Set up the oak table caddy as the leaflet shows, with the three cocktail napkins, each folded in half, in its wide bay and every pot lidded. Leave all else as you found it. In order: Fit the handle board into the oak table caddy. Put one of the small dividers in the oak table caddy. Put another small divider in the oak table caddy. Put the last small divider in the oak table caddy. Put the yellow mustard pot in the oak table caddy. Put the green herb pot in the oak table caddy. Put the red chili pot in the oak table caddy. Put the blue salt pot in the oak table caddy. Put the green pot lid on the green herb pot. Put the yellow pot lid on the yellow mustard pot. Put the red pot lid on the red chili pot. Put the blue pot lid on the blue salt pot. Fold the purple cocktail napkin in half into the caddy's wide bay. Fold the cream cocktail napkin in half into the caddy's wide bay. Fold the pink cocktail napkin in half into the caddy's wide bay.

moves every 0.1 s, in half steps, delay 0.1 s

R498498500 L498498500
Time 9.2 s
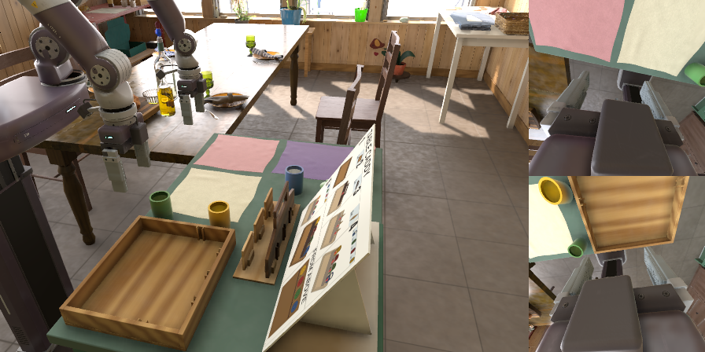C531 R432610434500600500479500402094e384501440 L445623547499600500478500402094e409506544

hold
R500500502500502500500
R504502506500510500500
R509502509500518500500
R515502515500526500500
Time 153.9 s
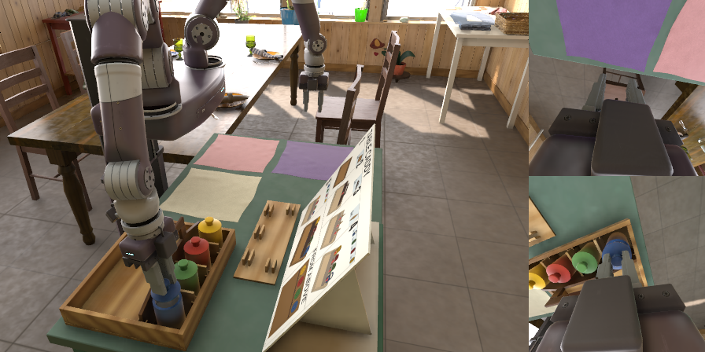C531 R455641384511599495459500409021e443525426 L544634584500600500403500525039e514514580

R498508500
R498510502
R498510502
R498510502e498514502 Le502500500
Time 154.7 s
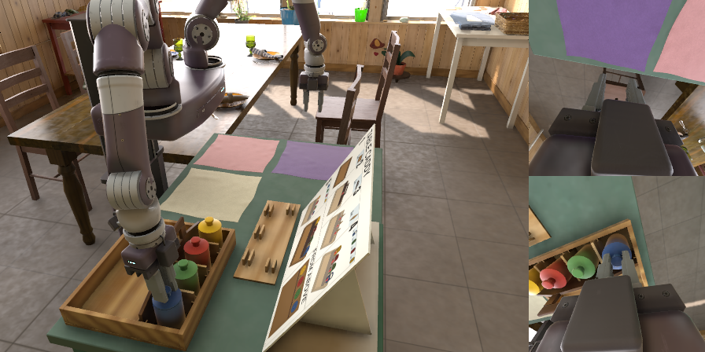C531 R455646384511599495459500409021e443529425 L544634584500600500403500525039e514514580

R498508504
R498498500500500500500
R498498500
hold
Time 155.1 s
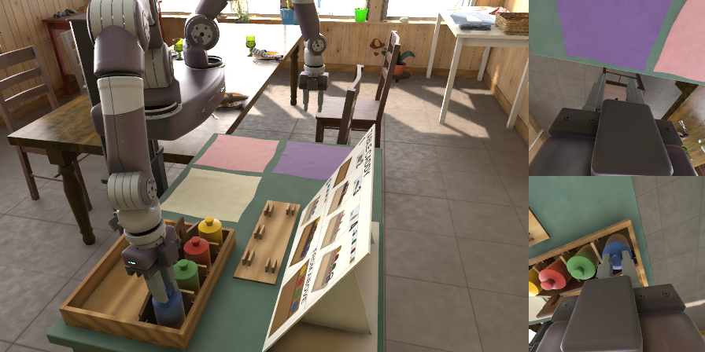C531 R455646384511599494459499409021e443530424 L544634584500600500403500525039e514514580

hold
hold
hold
R500498502500500500512
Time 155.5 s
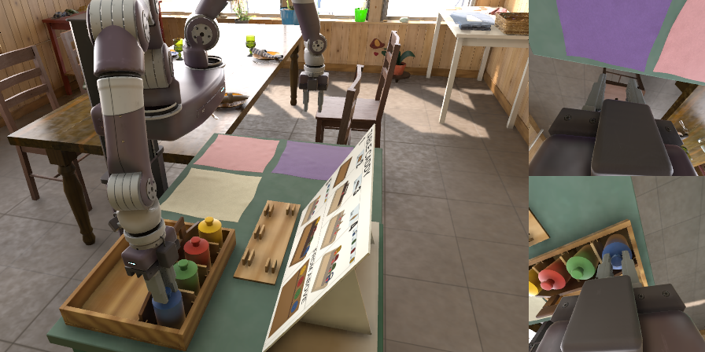C531 R455646384511599495459499409021e443530424 L544634584500600500403500525039e514514580

hold
R498498504502500498500
hold
R498498502
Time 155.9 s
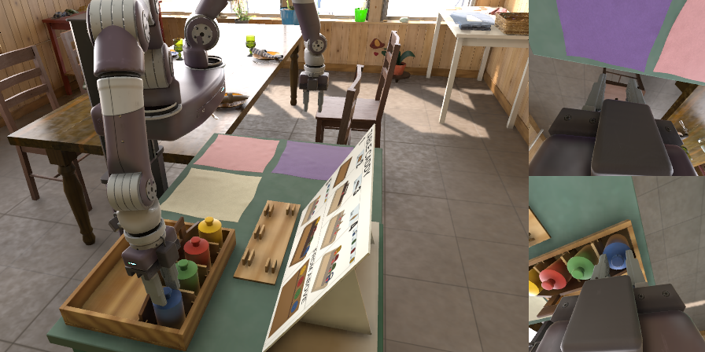C531 R455646384511599495459500409033e443530424 L544634584500600500403500525039e514514580

hold
hold
R498492502
R498482502
R500458502
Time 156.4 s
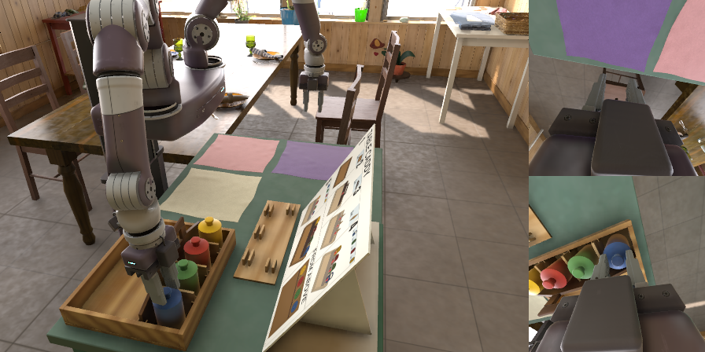C531 R455644384511599495459500409033e443529425 L544634584500600500403500525039e514514580

R504436506500498500500 L498500502
R515430517500494502500 L500502502
R526438533502488502500 L500504502500500500503
R541460556502480504500 L500506500
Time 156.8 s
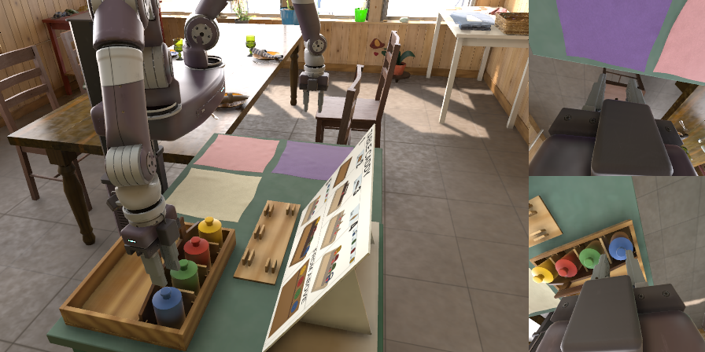C531 R457633386511599496462500408033e443521429 L544634584500600500403500525039e514514580

R552482575502472506500 L500506500
R559494585502470508500 L502508500
R559496585502470506500 L502510500500500500503
R557498587502468506500 L502514498
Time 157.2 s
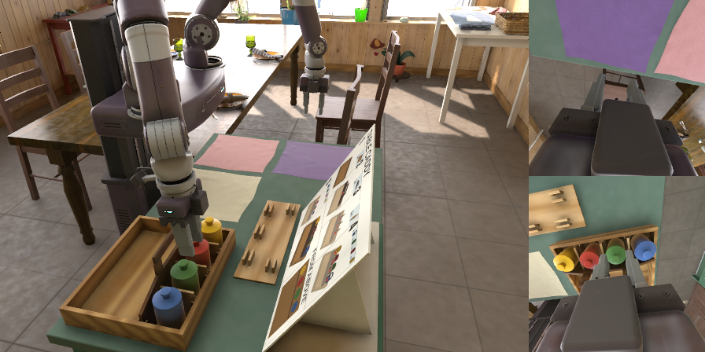C531 R468629401506600498480499402033e449514438 L545636584500600500403500525045e515515580

R557498587502468506500 L502516498
R557500587502468506500 L502518498
R557502591502468504503 L504520496500500498504
R553506593502468502500 L504522496
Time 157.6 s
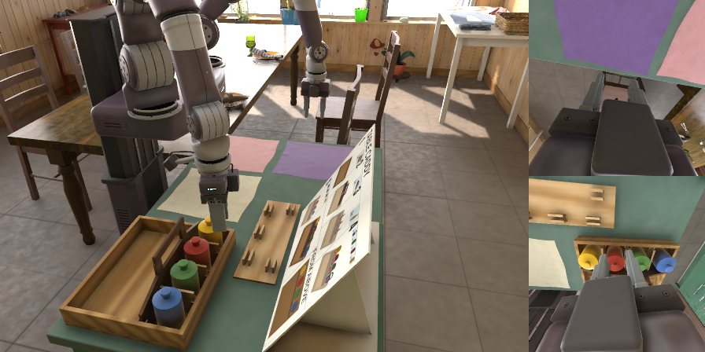C531 R480629419501600500503500400033e457511447 L545640583499600500403499525049e517518580

R547508592502468500500 L506522496500502500503
R545512592502468500500 L504522496
R543512594502468500505 L504522496
R543514596502468498500 L504524496
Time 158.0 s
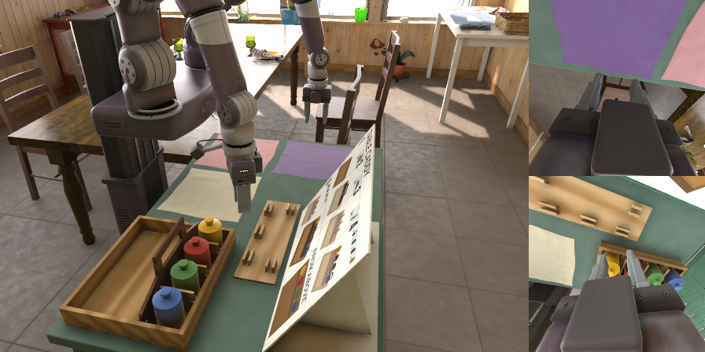C531 R492632441500600500529500404041e466511458 L547646582499600500403499526052e521524579

R543514598502468498500 L506524496500500498504
R543514596502468498500e529514550 L504524496e508514498
R543514594502468498505e527516551 L504524496e508512498
R543514596502468498500 L502524496
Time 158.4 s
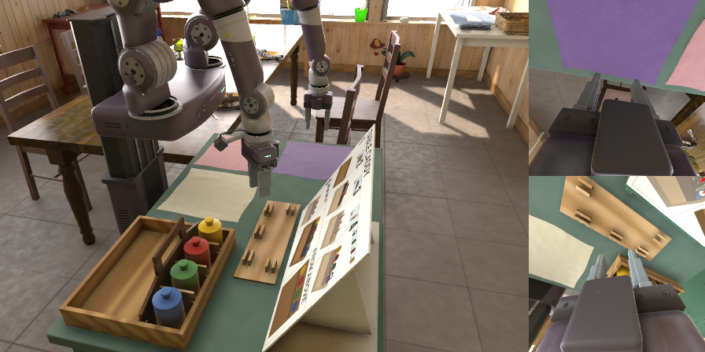C531 R500634458500600499547499412046e471513466 L548651581500600500403500526056e523528579

R543514598502468498500 L504524496500500500503
R543514596504468500500 L504524498
R543514594504470500505 L502524498
R543514594502470498500 L502522498
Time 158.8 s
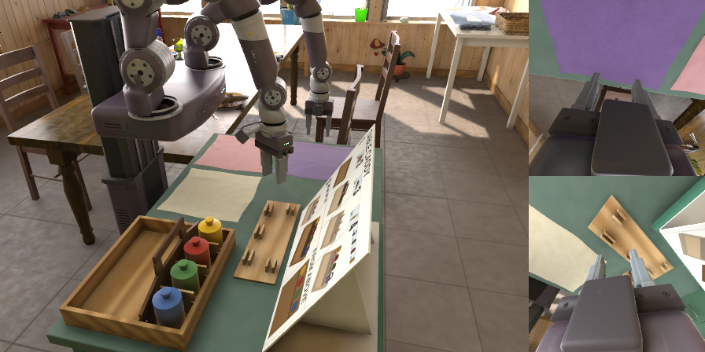C531 R509637478500600500566500425051e478516477 L549656580500600500403500526059e525533578

R541514594502468498503 L500522498
R541514596502468500500 L500522498
R543514598502468500500 L500522498
R543514596502468498500 L500520498
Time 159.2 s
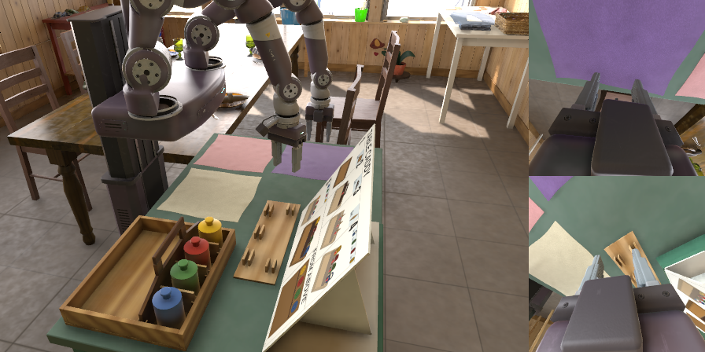C531 R518641497500600499581500442054e484521489 L550661580500600500403500526059e527537578

R543514592504468498505 L500516500
R543514592504468498500 L500514498
R543514592502470500500 L500512498
R543524588502474500500 L500510498
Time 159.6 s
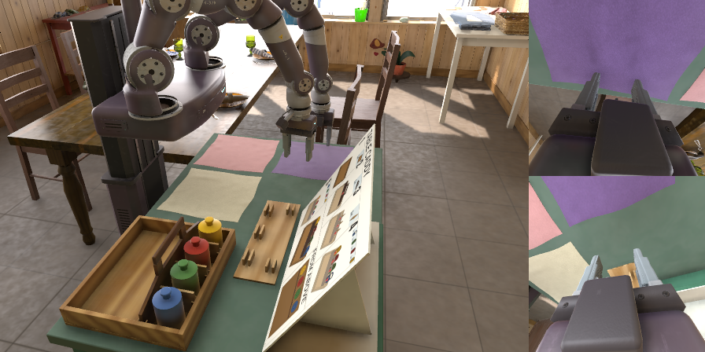C531 R527644517500600500592500462059e489528500 L550665580500600500403500526059e528541578

R543536582502478498500 L498506500
R540556572502486498500 L498504498
R535568556 L498502498
R524574537 L498502498
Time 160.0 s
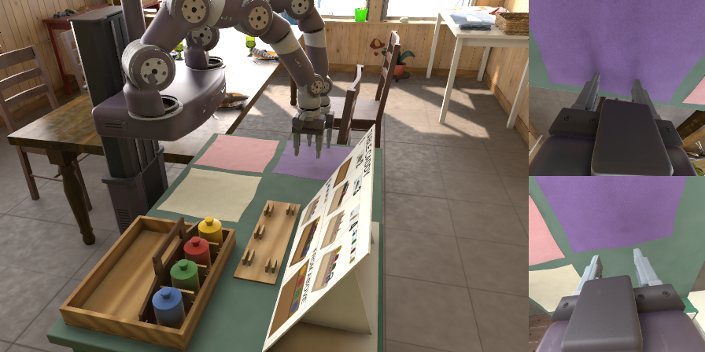C531 R536653533500600499597500474059e495540510 L550667580500600500403500526059e528543578

R513570521
R504550508
R502526502
hold
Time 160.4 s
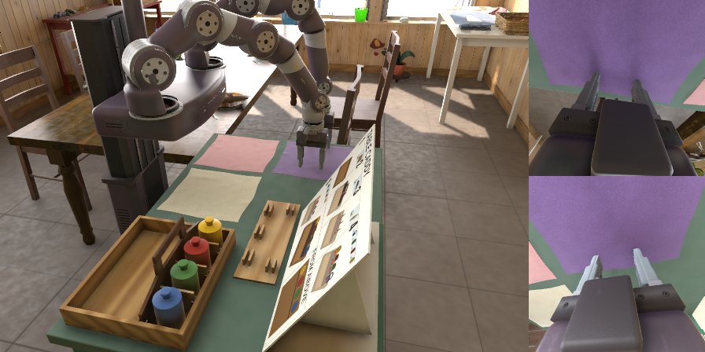C531 R539665537500600500597500474059e498555514 L550668580500600500403500526059e529544578

R498502498
hold
hold
hold
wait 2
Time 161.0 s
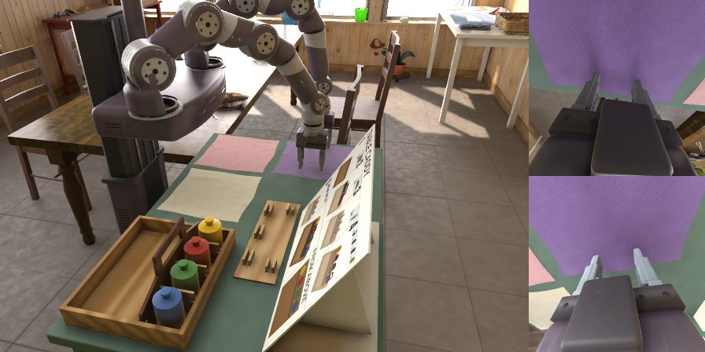C531 R539666537500600500597500474059e498556514 L550668580500600500403500526059e529544578

R498498496
hold
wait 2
R498502498 L498500498
R498508498 L498504498
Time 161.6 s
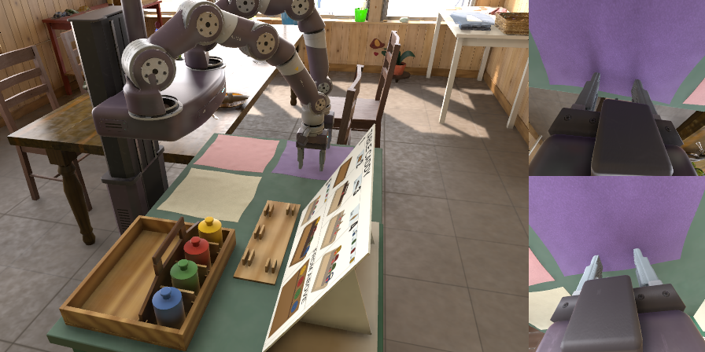C531 R539666537500600500597500474059e498556514 L550668580500600500403500526059e529544578

R498514498 L498508498
R498516498 L498508500
R498512500 L498506500
R498508500 L498504498
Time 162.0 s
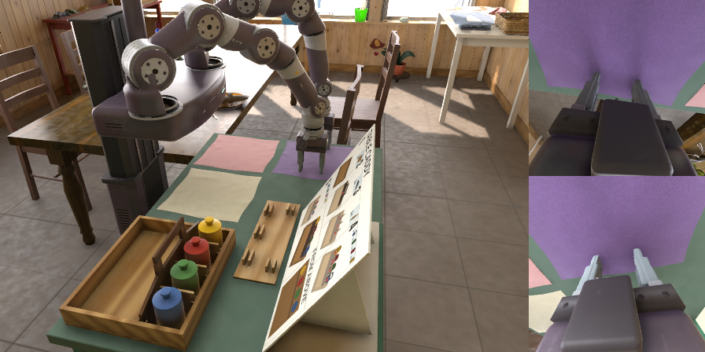C531 R539670537500600500597500474059e499559514 L550669580500600500403500526059e529545578

R498504500
R498506500
hold
hold
R498504500
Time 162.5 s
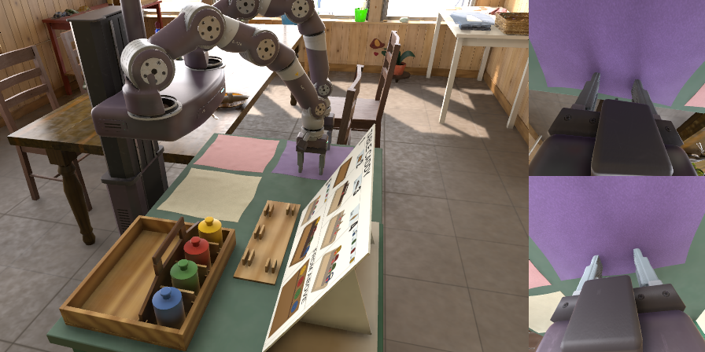C531 R539670537500600500597500474058e499560514 L550669580499600500403499526059e529546578

hold
R498504500502500498497 L498502498500500498496
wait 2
R500504498500500498497
hold
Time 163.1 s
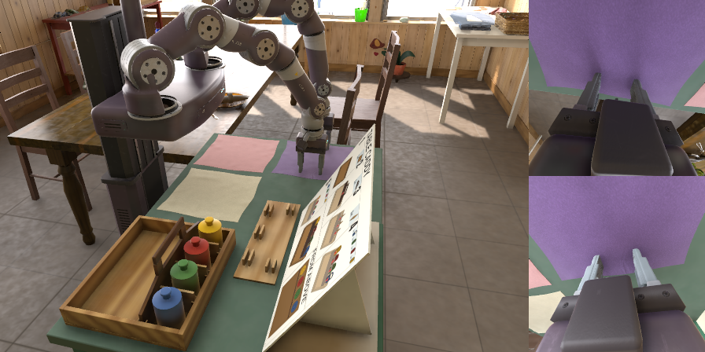C531 R539670537500600501597500474056e499560514 L550669580500600501403500526055e529546578

hold
R500502498500500498497 L500504498500500498495
hold
R500504498 L500502500
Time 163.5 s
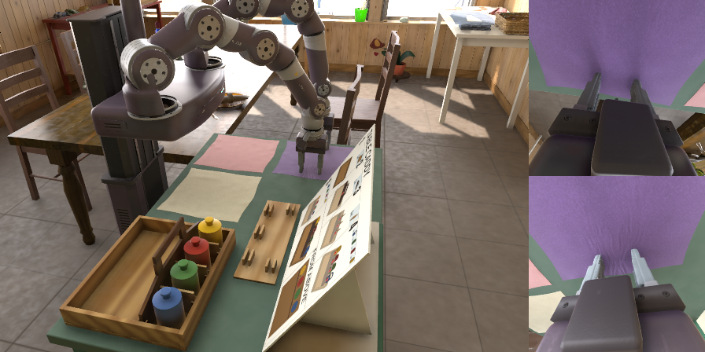C531 R539670537500600500597500474051e499560514 L550669580499600500403499526051e529546578

hold
hold
hold
R500504498500500498494 L500504498500500498495
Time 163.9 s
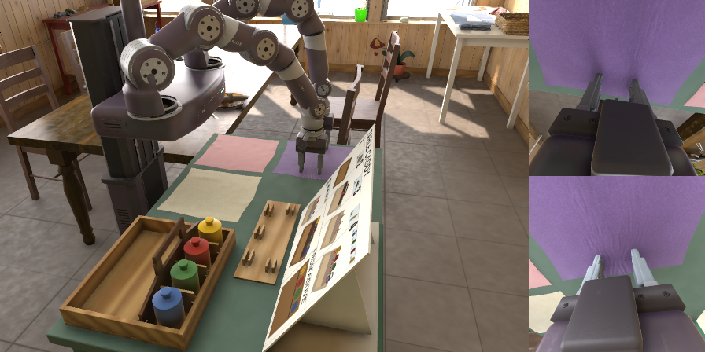C531 R539670537500600500597500474051e499560514 L550669580500600500403500525051e529545578

hold
L502502498500502498497
R502504498
R502504498502500500495 L502502498500500498497
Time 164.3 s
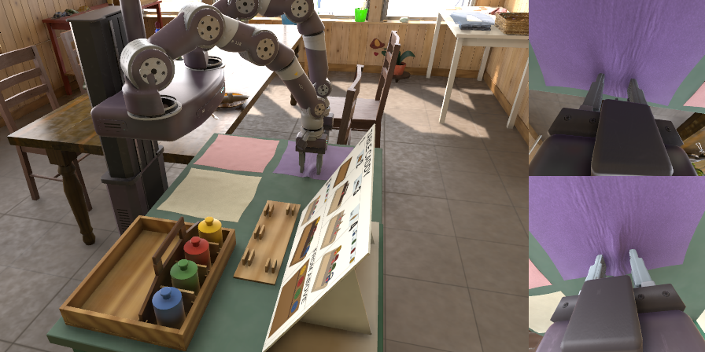C531 R538670537500600500597500474045e499560514 L550669580500600500403499526044e529546578

hold
R500504498500500498500 L502504498500500498497
hold
R500504498500500498495 L502502498498500498496
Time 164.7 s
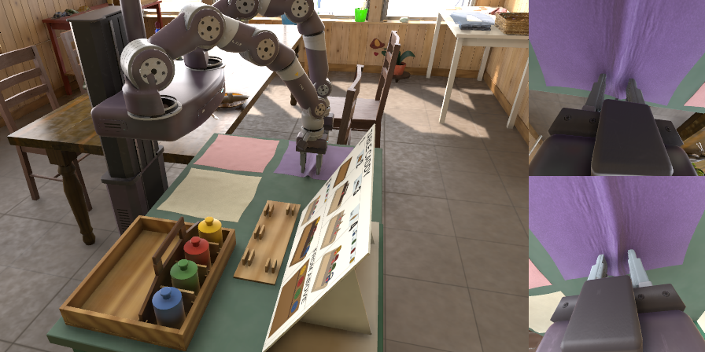C531 R539670537500600500597500474040e499560514 L550669580500600500403500526039e529546578

hold
hold
R500506498
R500504498500500500494 L500504498500500498495
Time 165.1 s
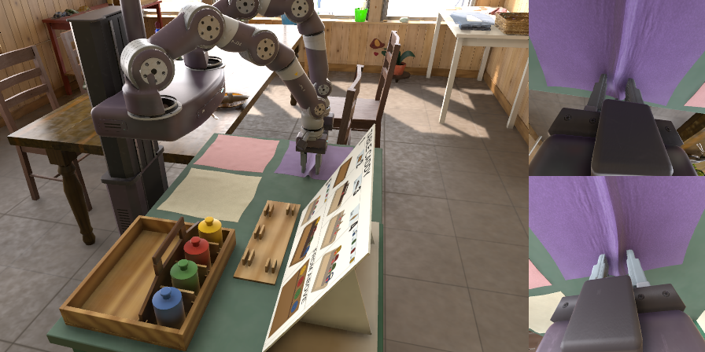C531 R539670537500600500597500474036e499560514 L550669580500600500403500526035e529546578

hold
hold
hold
R500506498502498498495 L502502498500500500494
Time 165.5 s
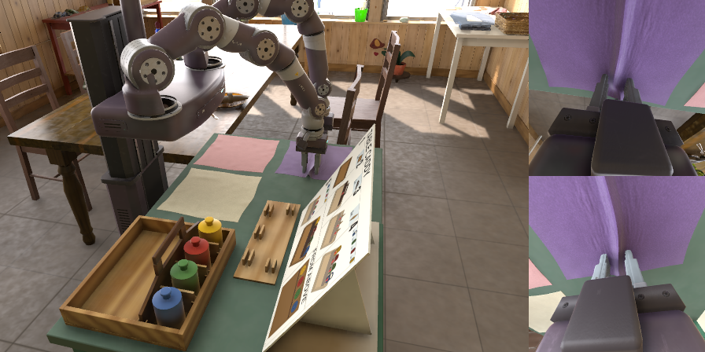C531 R539670537500600500597500474030e499560514 L550669580500600500403500526031e529545578

hold
R500504498
L500504498
R500504498500500498495 L500504498500500498495
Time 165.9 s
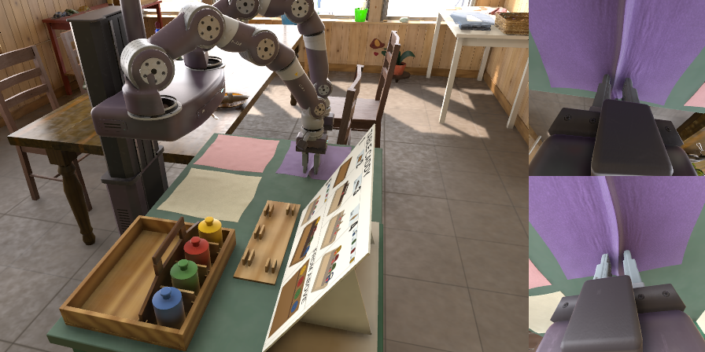C531 R539670537500600501597500475025e499560514 L550669580499600500403499525025e529546578

L500502498
R500504498500500500497
hold
R500504498500500498497 L500504498500500500495
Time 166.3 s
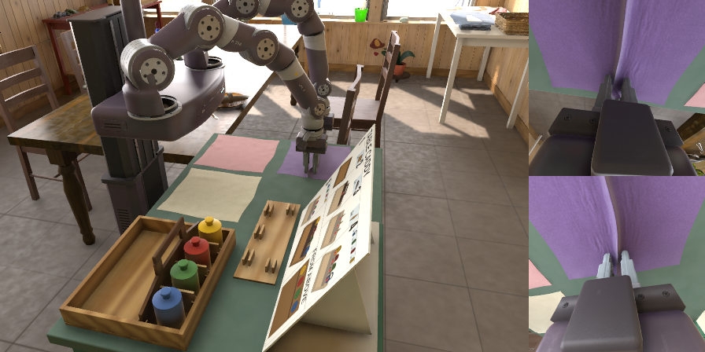C531 R539670537500600500597500474018e499560514 L550669580500600500403500525020e529545578

hold
R498504498500500500497 L500502498
hold
R500506498500500498497 L500502498500502498494
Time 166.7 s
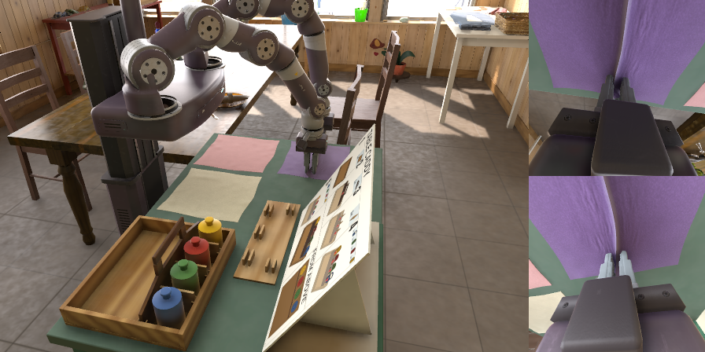C531 R539670537500600500597500474013e499560514 L550669580499600500403499525016e529546578

L500504498
R500504498
R500504498502500500497
R500504498502500500495 L498502498500500500495
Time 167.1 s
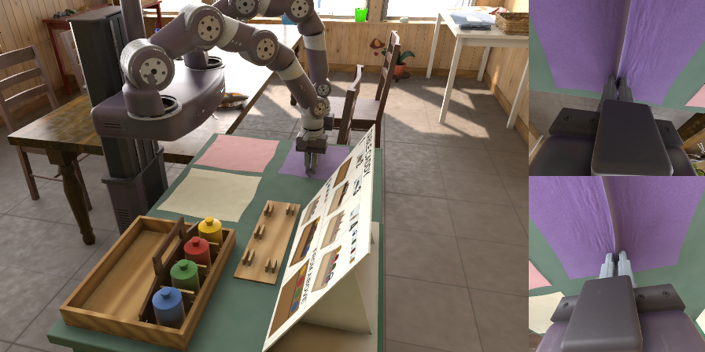C531 R539670537500600500597500474011e499560514 L550669580500600500403500526010e529546578

L498502498500500500495
R498504496500500500495
L498504500
hold
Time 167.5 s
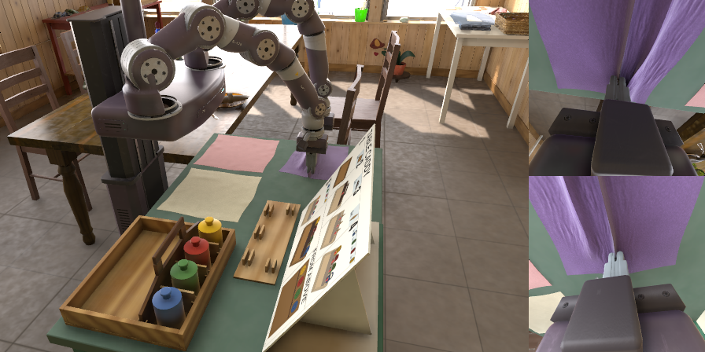C531 R539670537500600501597500474002e499560514 L550669580500600500403500526002e529545578

hold
R498506498
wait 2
R498504496
hold
L498502498
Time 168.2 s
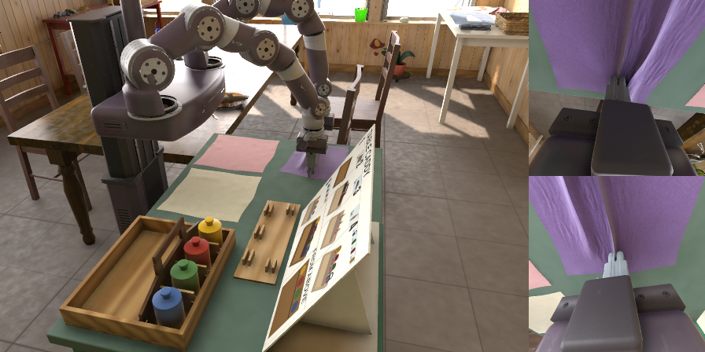C531 R539670537500600501597500474002e499560514 L550669580500600500403500526002e529546578

hold
R498506498
L498504500
R498504498
hold
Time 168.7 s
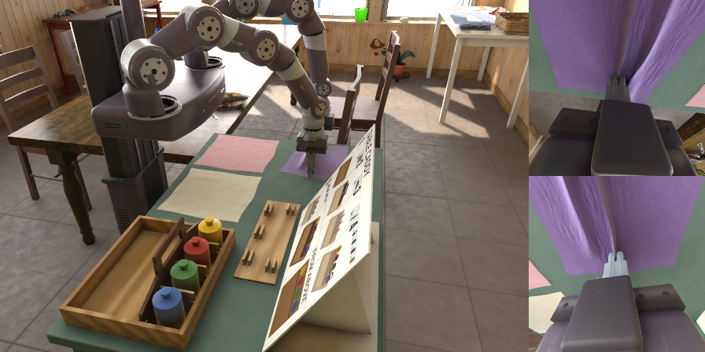C531 R539670537500600501597500474002e499560514 L550669580500600500403500526002e529546578

hold
hold
hold
L498502500
R498506496
L498504500
hold
R498504498
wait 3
R498506498 L498502500
hold
L498504500
R498504496
hold
hold
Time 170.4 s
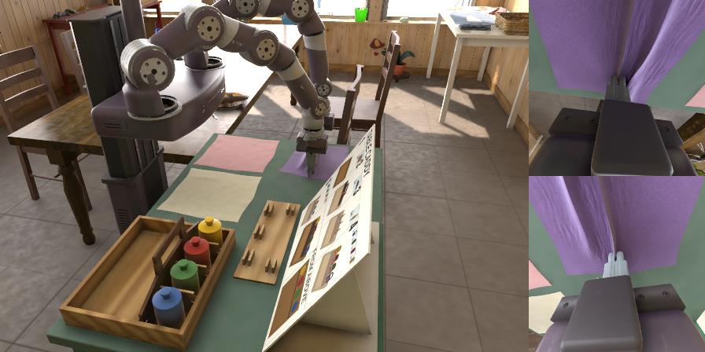C531 R539670537500600501597500474002e499560514 L550669580500600500403500526002e529546578

hold
R498506498
hold
L498502500
R498504498
L498504500
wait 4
R498506498
hold
hold
R498504498
hold
hold
L498502500
hold
L498504500
hold
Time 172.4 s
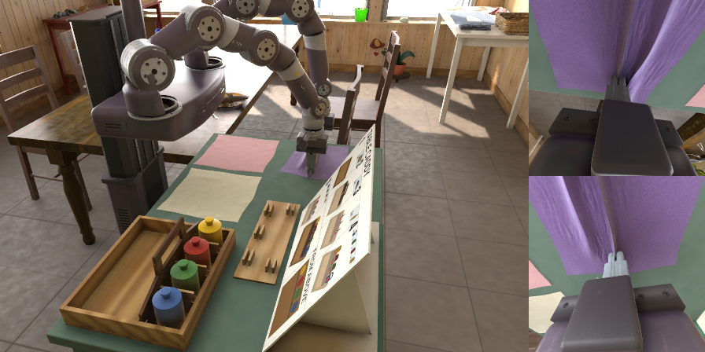C531 R539670537500600501597500474002e499560514 L550669580500600500403500526002e529545578

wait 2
L498502500
R498502498 L498500500
R498498496 L498496500
R496490496 L498488500
R496478496 L496476498
R496466498 L496466498
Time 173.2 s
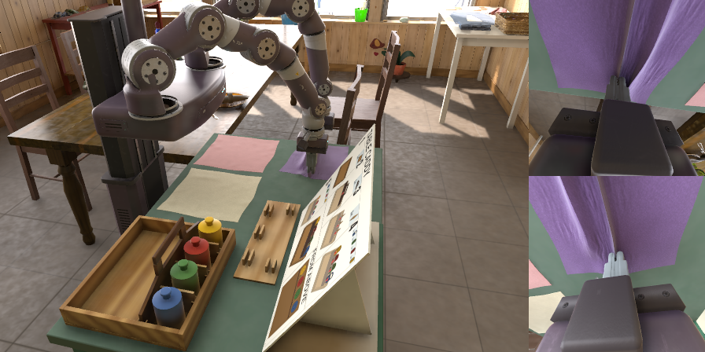C531 R539669537500600501597500474002e499559514 L551669580500600500403500526002e529545578

R496460498 L498460498
R496460496 L498458500
R498458496 L498456500
R498458498 L498456500
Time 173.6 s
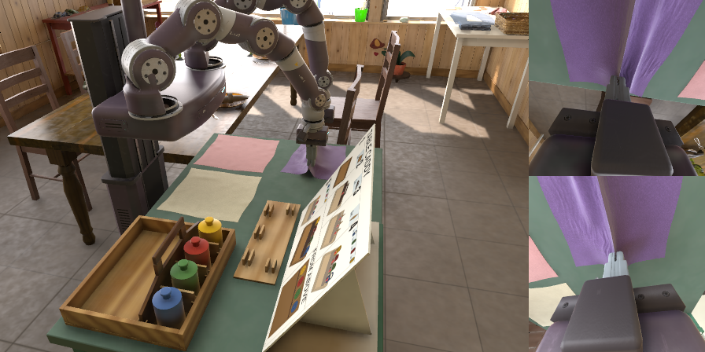C531 R539662537500600501597500474002e498552514 L550661580500600500403500526002e527538578

R498456498 L498456498
R496456498 L498458498
R496456496 L498458500
R496458498 L498456500
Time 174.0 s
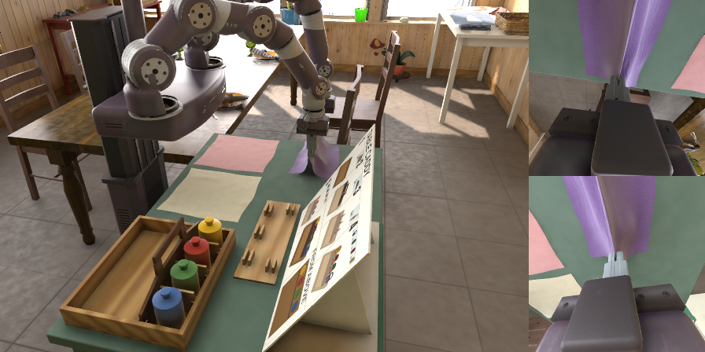C531 R539653537500600501597500474002e496545513 L550652580500600500403500526002e524530577

R496458496 L496456498
R494458496 L496456498
R492458496 L494458498
R490458497 L492458498
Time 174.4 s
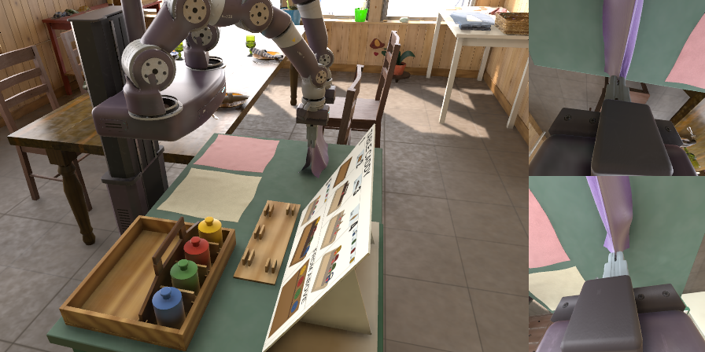C531 R538644537500600501597500474002e494538512 L550643580500600500403500526002e520523577

R488458497 L488458499
R486460497 L488458499
R486462497 L486462499
R488466497 L488466499
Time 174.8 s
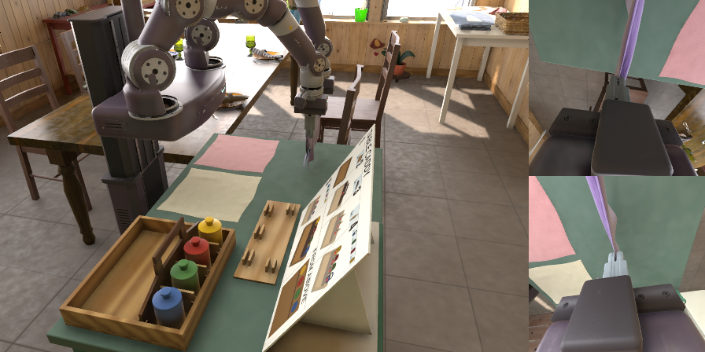C531 R537636537500600501597500474002e491531511 L548635580500600500403500526002e516515577

R490474497 L492472498
R492482496 L494480498
R494488496 L494488500
hold
